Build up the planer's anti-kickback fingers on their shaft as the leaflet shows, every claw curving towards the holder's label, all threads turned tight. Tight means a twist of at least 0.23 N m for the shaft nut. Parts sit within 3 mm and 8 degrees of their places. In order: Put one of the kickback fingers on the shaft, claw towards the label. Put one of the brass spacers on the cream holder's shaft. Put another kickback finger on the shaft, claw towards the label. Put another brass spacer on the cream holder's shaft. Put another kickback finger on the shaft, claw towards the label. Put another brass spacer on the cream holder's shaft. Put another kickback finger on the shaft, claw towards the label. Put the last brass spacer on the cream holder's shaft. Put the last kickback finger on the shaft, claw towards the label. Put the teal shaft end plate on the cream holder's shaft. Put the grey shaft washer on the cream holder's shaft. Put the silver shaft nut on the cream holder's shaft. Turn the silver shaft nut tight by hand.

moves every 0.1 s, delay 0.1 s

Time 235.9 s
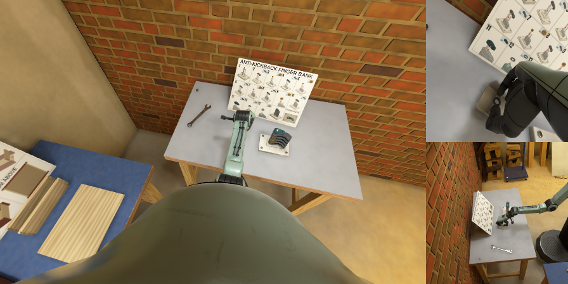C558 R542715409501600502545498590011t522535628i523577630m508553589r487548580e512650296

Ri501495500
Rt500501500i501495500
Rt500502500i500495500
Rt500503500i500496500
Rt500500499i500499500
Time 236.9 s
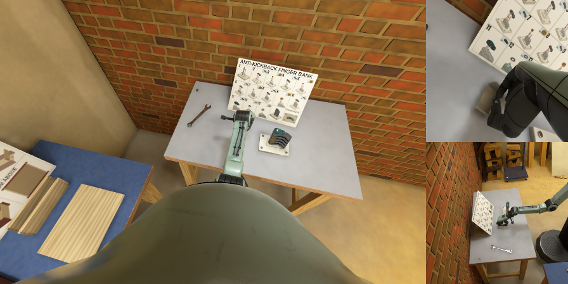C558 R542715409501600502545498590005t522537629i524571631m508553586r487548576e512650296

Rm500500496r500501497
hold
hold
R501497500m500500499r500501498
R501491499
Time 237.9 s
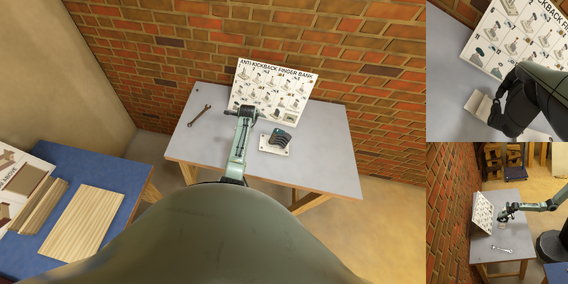C558 R547701406501600502546498589005t522537629i524570631m508553581r487550572e513652294

R530459477499501500500
R532461476499501500500t501503499
R533463475499501500500t501504498i501496498
R535466473499501500500m500500499
R537471472499501500500r500500499
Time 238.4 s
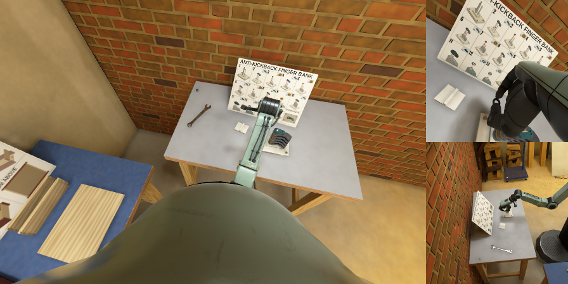C558 R563679393501600503547497588005t523537629i524570631m508553581r487550572e519653289

R536485472t500504499
R533499475499501500500
R521510483
R509513493
R503510498
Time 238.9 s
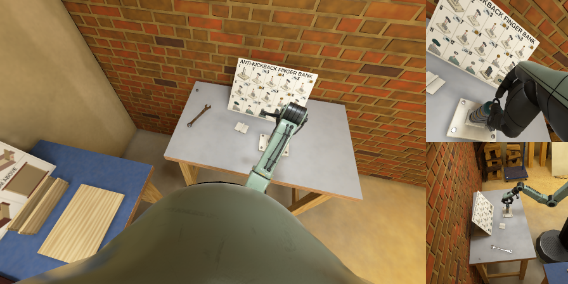C558 R578676381500600502548498587005t523537629i524570631m508553580r487550571e525653285

Rt500503499i500497499
R500500500m500500501r500500501
hold
hold
R500501501
R500502501
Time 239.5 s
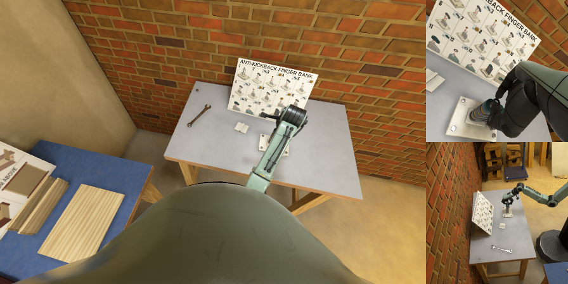C558 R579678380501600502548498587005t522537629i524570631m508553581r487550572e525654284

R500503501
R500504500
R500503500
R500502500
R500502500
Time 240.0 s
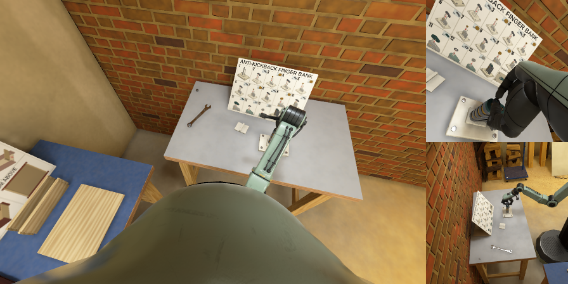C558 R579680381501600502548498587005t522537629i524570631m508553581r487550572e525654284

R500503500
R500504500
R500505500
R500505500
R499505499
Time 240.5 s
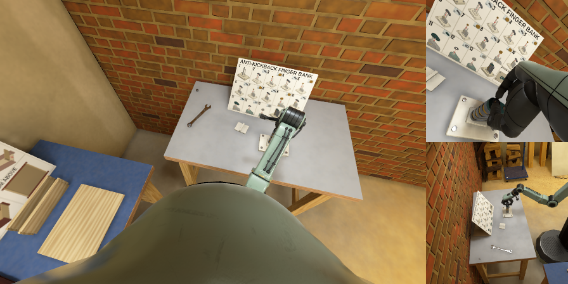C558 R579682381501600502548498587005t522537629i524570631m508553581r487550572e524654283

hold
R500501500
hold
hold
R500499500500501500500i501498499m500500501r500500501
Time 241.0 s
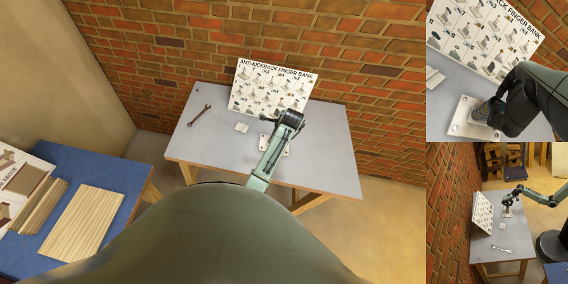C558 R579683381501600502548498587005t522537629i524570631m508553581r487550572e524655283

Rt500501500i500499500r500500501
Rt500499500i500501500m500500499r500500499
R500498500m500500499r500500499
Rt500498500i500502500
Rt500497500i499506500m500500503r500499503
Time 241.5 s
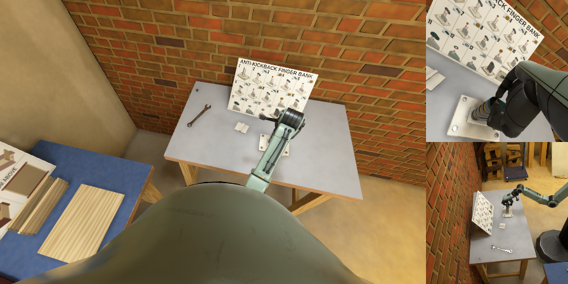C558 R579682381501600502549498587006t522536629i524571631m508553581r487550572e524654283

Rm500500506r500499505
Rt500500499i499504499m500500507r500499506
R499499500r500499504
R499492500t500500499i500502500m500500503r500500503
R498484501500499500500t500499500
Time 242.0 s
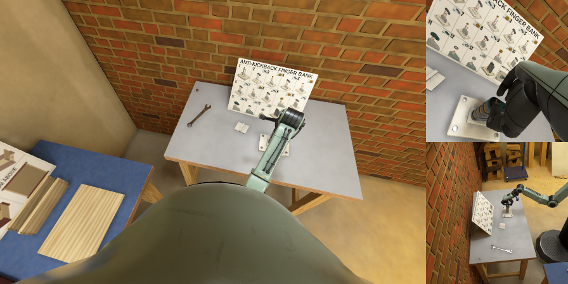C558 R579682381501600502549498587010t522535628i523577630m508553588r487548578e524654283

R491476504500496500500i500501500r500500501
R481472508500493500500
R472473512500492500500
R467478514500492501500
R464483515500491501500
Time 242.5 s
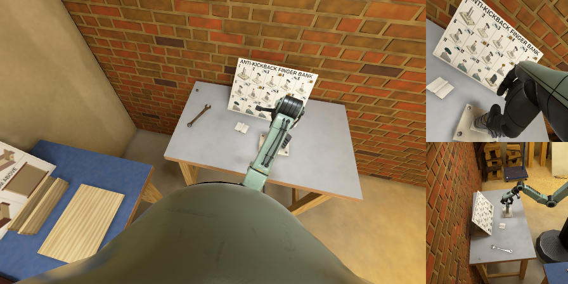C558 R569669385501600502540498592012t522534628i523578631m508552589r487549580e524653287

R463485516500491500500
R463487516499492500500
R463489516500492500500
R462490516500492501500
R462489516500492501500
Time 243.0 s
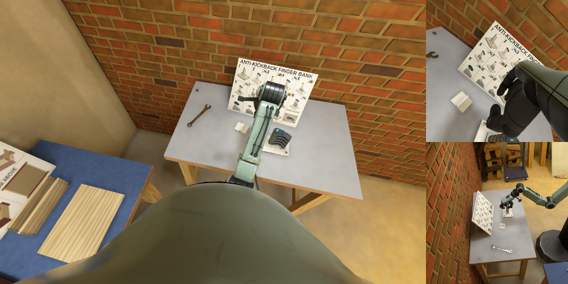C558 R549661394501600502525498597012t522534628i523578631m508552589r487549580e519650294

R462488516500492500500
R462489516500492500500
R462489516500492501500
R462490516500491501500
R463489516500491501500
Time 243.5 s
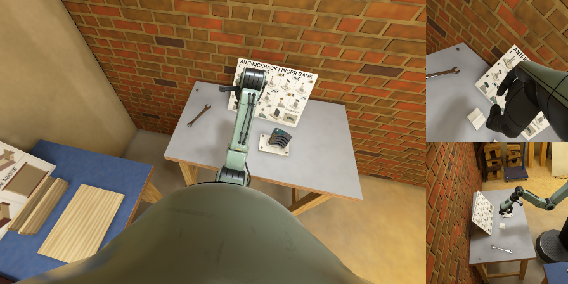C558 R528655403500600501510499600012t522534628i523578631m508552589r487549580e514647301

R463489516501492500500
R462489516501492500500
R462489516500492501500
R462489516500492501500
R462489516500492500500
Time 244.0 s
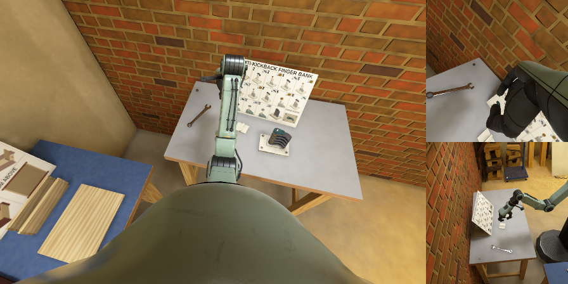C558 R507649412500600501494499600012t522534628i523578631m508552589r487549580e507641310

R463488516501492500500
R463489515501492500500
R462489515500492501500
R462489516500492501500
R464489516501492500500
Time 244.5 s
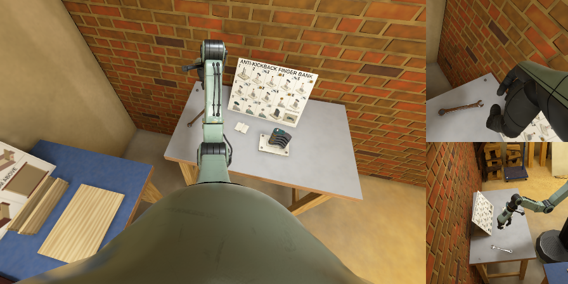C558 R484643422499600501477499597012t522534628i523578631m508552589r487549580e498632320

R467490514501493500500
R475493510501495501500
R483495506501496501500
R492497503
hold
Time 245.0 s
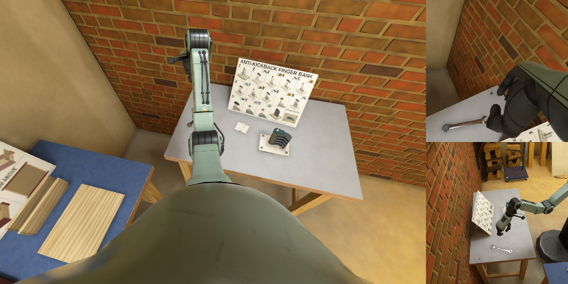C558 R472639427499600502468498595012t522534628i523578631m508552589r487549580e493626325

R501500500500500500500
hold
R500500500
B506500500
B516500500
B527500500
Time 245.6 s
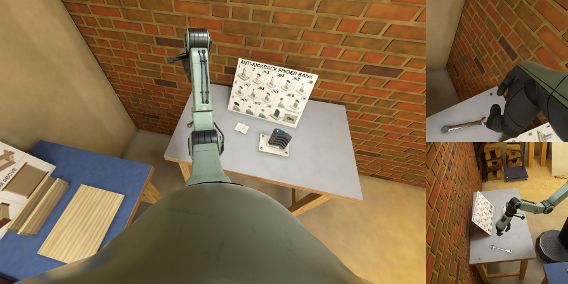C557 R472639427499600502468498595012t522534628i523578631m508552589r487549580e493626325

B537500500
B545500501
B551500501
B555500501
B557500501
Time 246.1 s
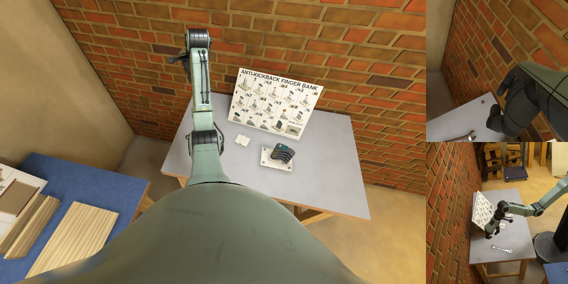C558 R472639427499600502468498595012t522534628i523578631m508552589r487549580e493626325

B557500501
B554500500
B549500500
B541500500
B532500501
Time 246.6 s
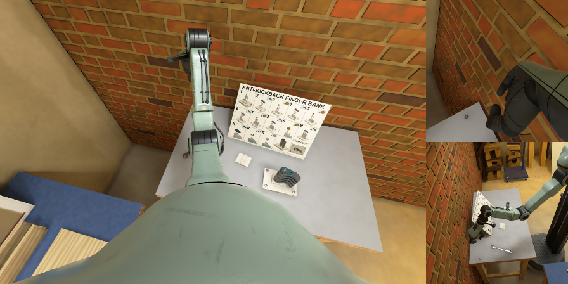C558 R472640426499600502468498595012t522534628i523578631m508552589r487549580e493626321

B521500500
B510500500
hold
hold
hold
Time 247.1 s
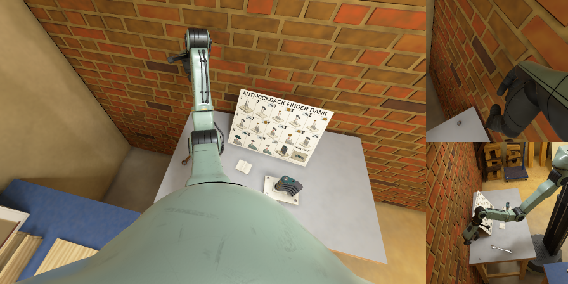C558 R472639427499600502468498595012t522534628i523578631m508552589r487549580e493626325

hold
hold
hold
hold
R500507499
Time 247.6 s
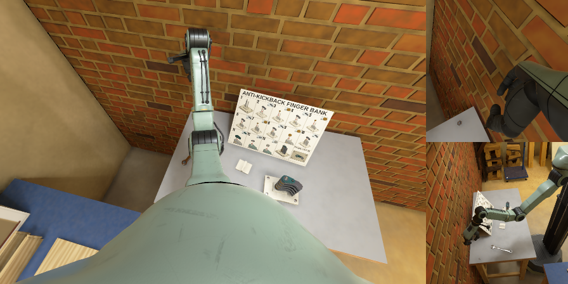C558 R472639427499600502468498595012t522534628i523578631m508552589r487549580e493626325

R500517500
R501529500
R501536501
R501541500
R500541500
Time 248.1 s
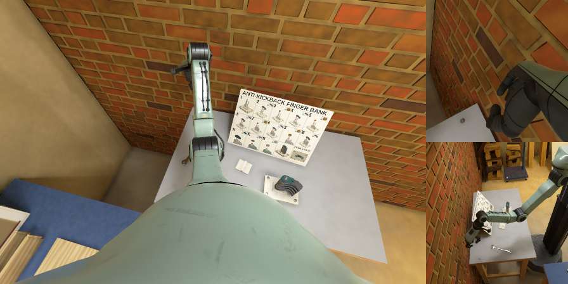C558 R472653427499600502468498595012t522534628i523578631m508552589r487549580e493630321

R500542500
R501542500
R501542500
R501542500
R501543500
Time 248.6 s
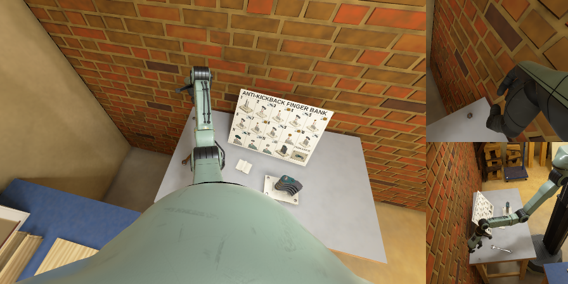C558 R473676427499600501468499595012t522534628i523578631m508552589r487549580e494636316

R501542500
R501542500
R501542500
R500540500
R500536500
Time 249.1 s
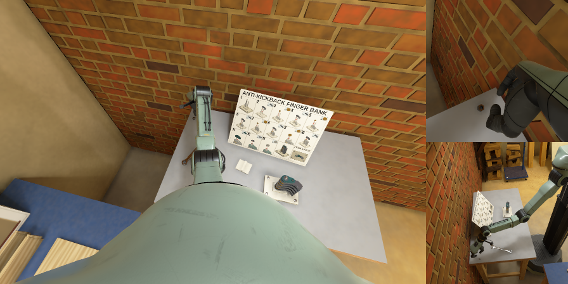C558 R473700427499600501468499595012t522534628i523578631m508552589r487549580e494638314

R500528500
R501519500
R501509500
hold
hold
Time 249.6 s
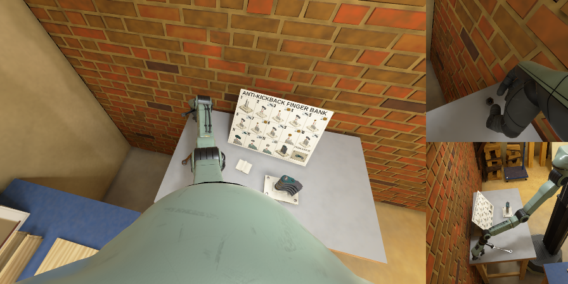C558 R473711427499600502468498595012t522534628i523578631m508552589r487549580e494637315

R497505502500501500500
R495511504
R495512505500501499500
R497511503
R498510501
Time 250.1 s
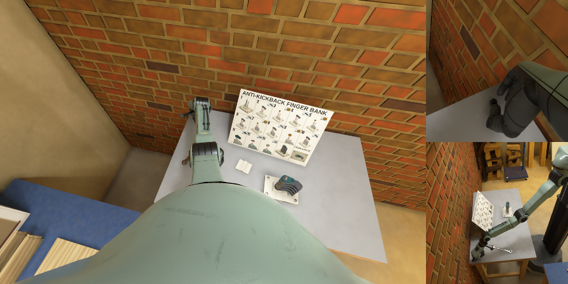C558 R472715429500600501469499595012t522534628i523578631m508552589r487549580e493634318

R499509499
hold
R500501500
hold
hold
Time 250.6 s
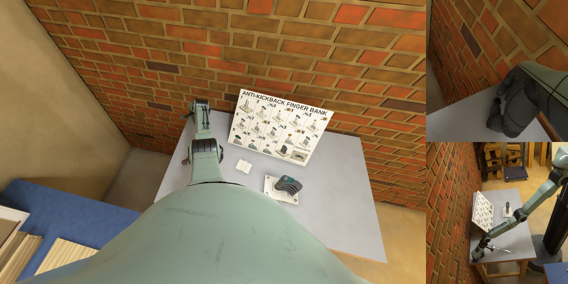C558 R471718429500600502469498595012t522534628i523578631m508552589r487549580e492632320

R500501500t500501500i500498500
R500502500t500505500i501495500
R500502500
Ri501495500
Ri500496500
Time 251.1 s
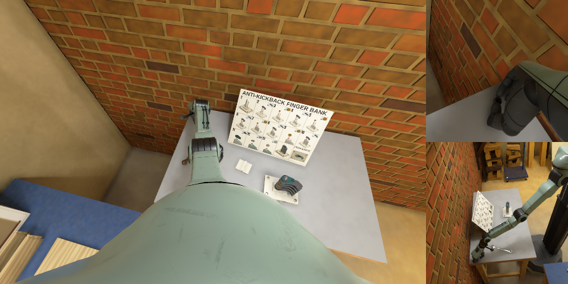C558 R471719429500600502469498595005t522539628i524574630m508552589r487549580e492631321

Rt500501500i500499500
Rt500499499i500499499
Rt500502498i500497498m500500497r500500497
Rt501504497i501494497m500499496r500500496
Ri501495498
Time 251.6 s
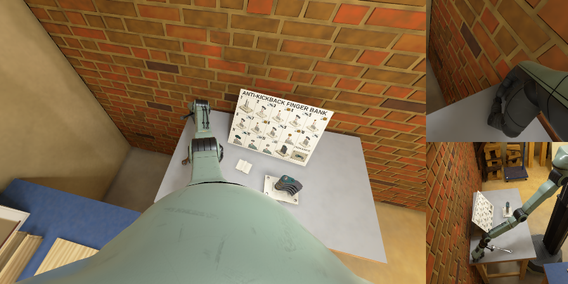C558 R471719429500600502469498595004t522539627i524571629m508552587r487549577e492631320

Rt501506499i501494499m500500496r500500497
Rm500500496r500500497
R500501500i501494498m500500496r500500497
Rt500507498i501493498m500500496r500501497
Rm500500496r500501497
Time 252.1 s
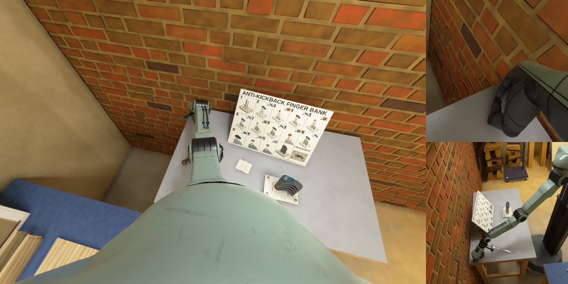C558 R471719429500600502469498595003t523539628i524570630m508552581r487549572e492631321

hold
Rm500501497r500501497
hold
hold
R500497500m500501499r500501498
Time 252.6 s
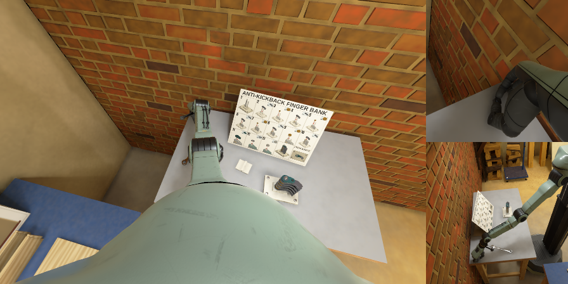C558 R471719429500600502469498595003t522539628i524570630m508553577r487550569e492631321

R500491500
R500482500
R500473500
R500465499
R500459500
